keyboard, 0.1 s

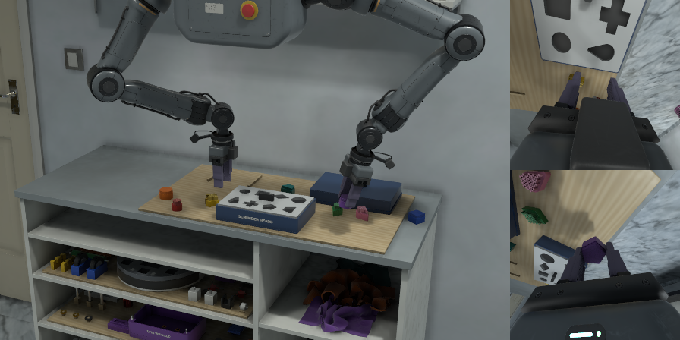R 272 796 1942, -23 97 10, 29 16 -94, 40. L -95 809 2116, 0 100 0, -38 0 -93, 52. Base. Camera 928, 0 34 94, 100 -1 0

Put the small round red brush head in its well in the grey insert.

R> a23 w10 k1 l2 x10 L> a27 f1 w5
